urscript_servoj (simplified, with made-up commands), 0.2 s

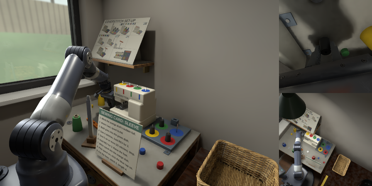R joints -32 59 56 -10 49 30, 629 325 47, 31 4 -95, -13 99 0, 27. Torso joints 421. Base. Camera -62 -491 520, 73 59 -33, 64 -77 4
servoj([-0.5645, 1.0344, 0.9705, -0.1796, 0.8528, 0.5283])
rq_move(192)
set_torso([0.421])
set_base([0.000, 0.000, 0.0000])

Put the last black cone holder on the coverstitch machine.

servoj([-0.5782, 0.9378, 1.0167, -0.1972, 0.8964, 0.5515])
rq_move(204)
set_base([0.000, 0.000, 0.0001])
